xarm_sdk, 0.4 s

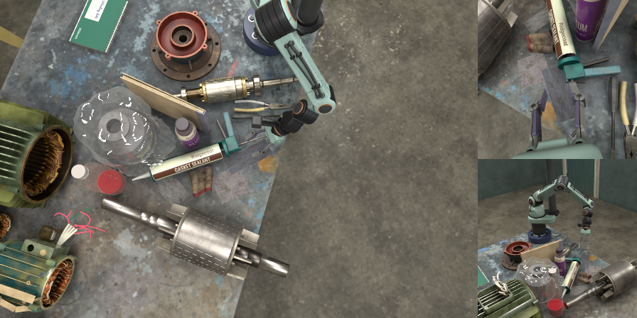R 238 326 96, 62 -8 -78, -13 -99 0, 36. Camera 374 496 1032, -9 -16 -98, -88 47 0
arm.set_servo_cartesian([238.0, 326.4, 96.5, -179.7, -38.5, -7.6])
arm.set_gripper_position(337)

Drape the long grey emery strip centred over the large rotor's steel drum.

arm.set_servo_cartesian([239.5, 326.9, 87.7, -179.9, -38.4, -7.0])
